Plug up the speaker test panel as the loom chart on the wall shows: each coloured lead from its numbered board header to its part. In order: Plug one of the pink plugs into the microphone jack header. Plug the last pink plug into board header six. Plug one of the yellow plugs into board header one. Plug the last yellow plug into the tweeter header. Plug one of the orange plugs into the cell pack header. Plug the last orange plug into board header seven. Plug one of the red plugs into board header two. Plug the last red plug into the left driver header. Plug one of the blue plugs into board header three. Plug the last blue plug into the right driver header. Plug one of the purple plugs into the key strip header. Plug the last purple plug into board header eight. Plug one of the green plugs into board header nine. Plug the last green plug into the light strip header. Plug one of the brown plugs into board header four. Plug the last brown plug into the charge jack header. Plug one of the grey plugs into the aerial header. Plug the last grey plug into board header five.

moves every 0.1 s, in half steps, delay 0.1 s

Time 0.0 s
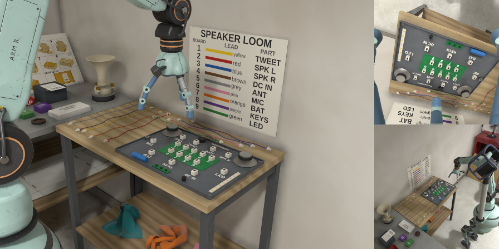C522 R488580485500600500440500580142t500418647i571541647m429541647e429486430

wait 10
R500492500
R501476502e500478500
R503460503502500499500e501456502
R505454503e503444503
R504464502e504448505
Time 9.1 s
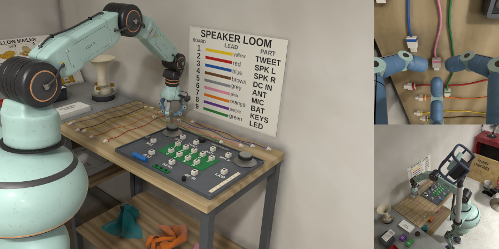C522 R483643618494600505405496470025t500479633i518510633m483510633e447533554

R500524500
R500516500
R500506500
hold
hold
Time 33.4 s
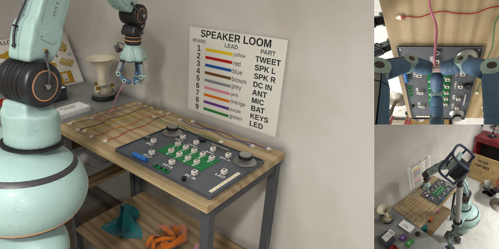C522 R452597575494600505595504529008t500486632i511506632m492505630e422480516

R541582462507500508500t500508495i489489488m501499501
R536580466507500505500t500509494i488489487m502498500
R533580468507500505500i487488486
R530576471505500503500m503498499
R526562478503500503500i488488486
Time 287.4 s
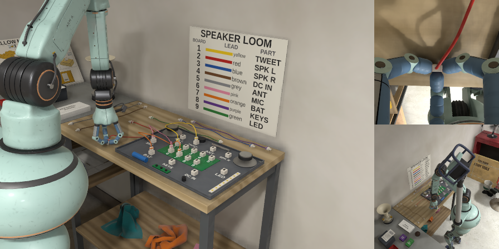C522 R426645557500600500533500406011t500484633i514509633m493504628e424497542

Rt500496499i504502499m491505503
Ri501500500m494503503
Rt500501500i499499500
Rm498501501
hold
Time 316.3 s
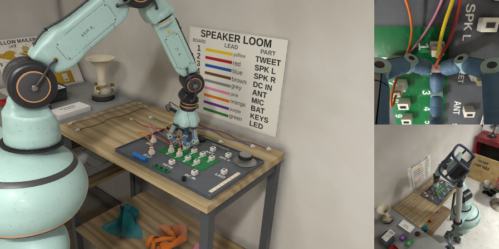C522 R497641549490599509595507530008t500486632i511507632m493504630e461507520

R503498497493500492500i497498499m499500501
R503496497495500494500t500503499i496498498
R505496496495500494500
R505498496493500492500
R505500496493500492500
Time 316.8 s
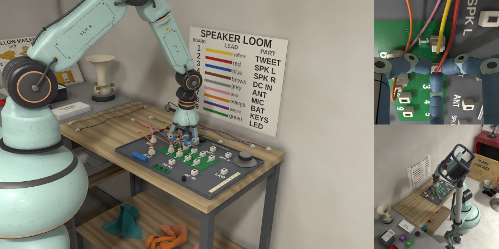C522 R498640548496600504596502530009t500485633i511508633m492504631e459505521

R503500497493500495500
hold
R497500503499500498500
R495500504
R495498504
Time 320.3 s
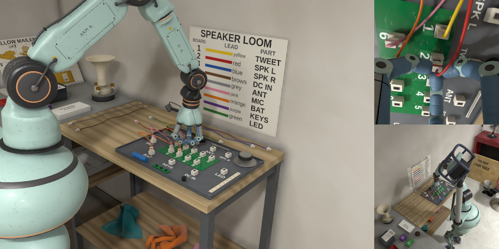C522 R500639546492600506589504546004t500487633i507510633m496502629e461506519

R500502500505500506500t500508495
R500504500i494491494m503499498
Rt500507495i495491494m502499498
hold
Rm503499498
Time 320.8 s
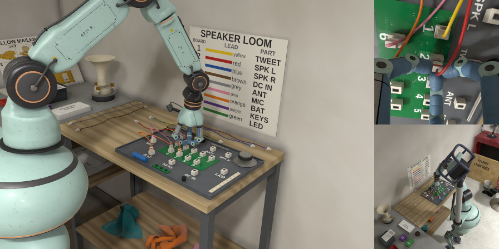C522 R500639546490599508589505546005t500487633i507510633m495502629e462507518

Ri494490494m503498498
Rt500510494i492489492m506497496
R500504500t500515490i485485485m512493490
R500506500t500519486i481483479m516491485
R500508500501500502500
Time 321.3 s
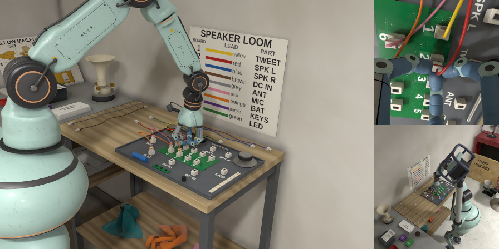C522 R500639546490599508589506546000t500489632i504509631m498501628e462507518

R501508502m515492487
R501506502501500502500i483483481
R500504500t500503502i500493502m500500505
Rt500504501
Rt500505500i498492500m501499503
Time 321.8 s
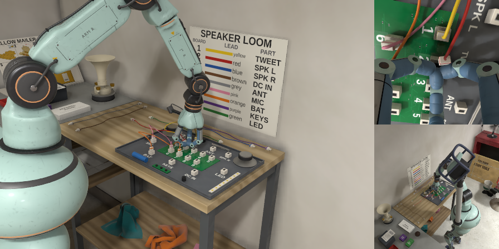C522 R501641547488599509589506546000t500489634i506509634m498501631e463508518

Rt500507498i496492498m502499501
Rt500508498i495492498
Ri494492497
Rt500509497
Rt500507496i496492495m503498498
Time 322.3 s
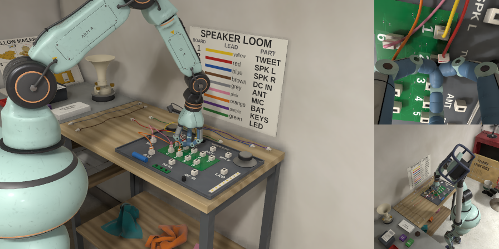C522 R500640547489599509589506546000t500491636i506509636m497501634e463508518

Rt500513490i487487487m512493490
Rt500519484i479482477m519489481
Rt500522481i476481472m522487475
Rt500521482
Rt500520483i477483474m522488476
R502498499t500514489i484487483m515492485
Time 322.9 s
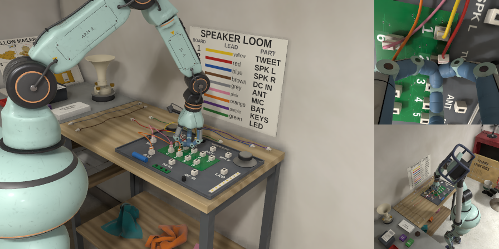C522 R500641547488599509589506546000t500492634i504508635m497501633e463508518

R503496497t500504495i496494493m502499495
R505494496t500498498i503498498m495503499
R503490495i504498498m495503499
R503486495m496503501
R503486495i501498499
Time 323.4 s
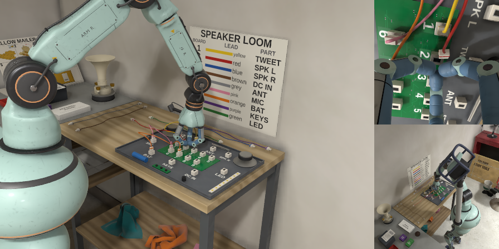C522 R501638546488599509589506546003t500490633i507507633m493504632e463507517

R503486497i501498500
R503488500
R501494502
hold
hold
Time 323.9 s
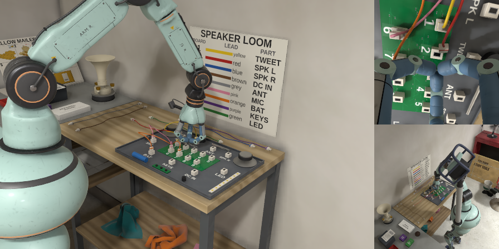C522 R502636545488599509589506546003t500490632i509505633m492505633e462505516

R495500504493500492500t500498500i502501500m498501500
R494498508488498484500t500489500i509505500m490505500
R489498512484496479500
R491498514482498476500m493504500
R489500515483498475500
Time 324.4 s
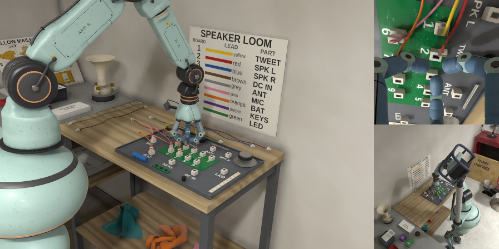C522 R500636547503600498588498547023t500480633i516510633m483509632e456503521

R489502515483496475500
R489500515485498476500
R491500514487498479500
R494500508
R498500501497500497500
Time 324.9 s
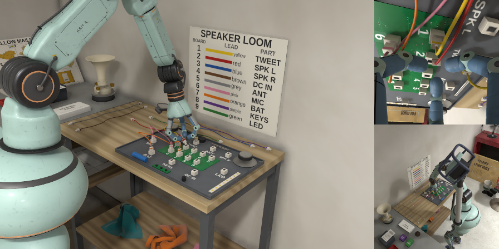C522 R498636550522597487586487550025t500479632i517510633m482510633e450502528

hold
hold
R500506500
R500510497
R500510497
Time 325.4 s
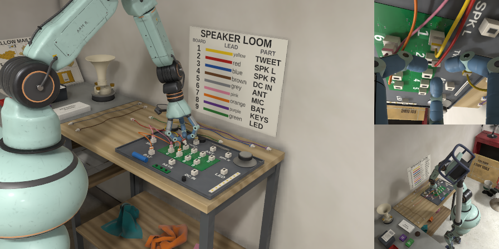C522 R498637550522597487586487550025t500479632i517510633m482510633e451503528

R502510499
R500510500
R500510500
R500506500
R500504500
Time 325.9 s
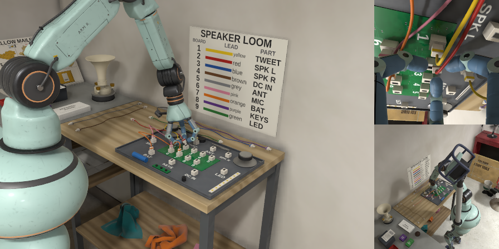C522 R499639550522597487586488550025t500479632i517510633m482510633e452504529

hold
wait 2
R500498500t500505500i495497500m504498500
hold
Rt500505500m504498500
Rt500504500i495497499m504497500
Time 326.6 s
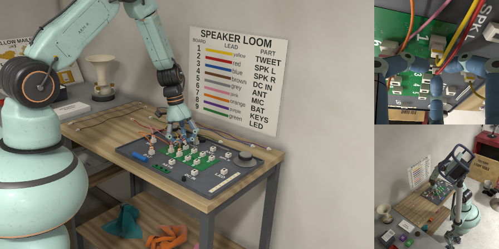C522 R498639550522597487586487550017t500484632i514508633m485508633e452504529

Rt500504500i495497499m504497500
Rt500499500i500500499m504497500
Rt500501498i497498497m502499498
Rt500506496i492494494m506497495
Rt500509494i488492492m509495492
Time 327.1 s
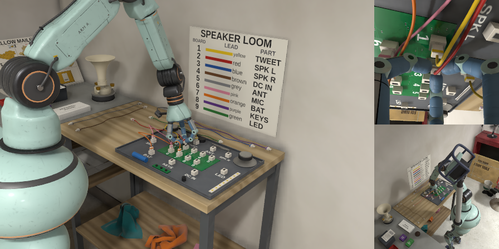C522 R498639550522597487586487550010t500485632i511507632m490505632e452504529

hold
Rt500508496
Rt500505498i493494495m504498498
hold
R500498500m504498497
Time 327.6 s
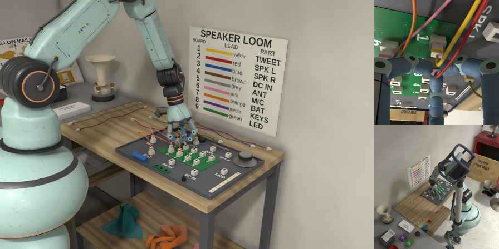C522 R498639550522597487586487550007t500487632i510507632m492505630e452504529

R500498500501502502500
R502498496506506510500
R503498492514510519500
R505498490518512524500
R506498492518512524500t500506496i491493493m505497497
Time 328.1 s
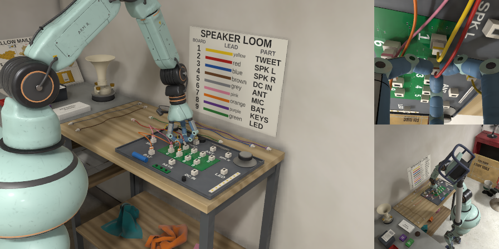C522 R498639549512599492589493544007t500487632i510507633m492504630e455504525

R505498490518512524500i492494494m504498497
R505500490518514524500t500506497m504498498
R505500490518514524500
R506500492518512524500
R503500495512506514500
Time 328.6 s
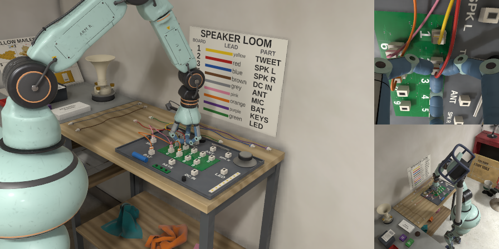C522 R499638547489599509594507533007t500487632i510508633m492504630e462506517

R500500500504502505500t500506496m504497497
Rt500505496m504498497
hold
hold
R502500499502498499500t500508495i489491491m507496495
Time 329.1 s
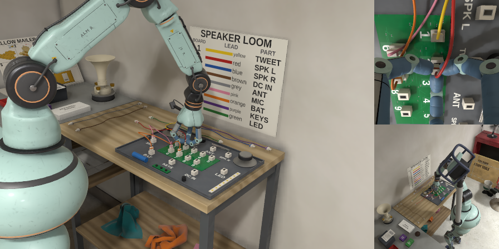C522 R499638547486598513594510531007t500487632i510508633m492504630e463507517

R500498500503494497500t500509494i488491490m508495494
R500500503502494496500
R501502502
R500502500
R500502500i487491489
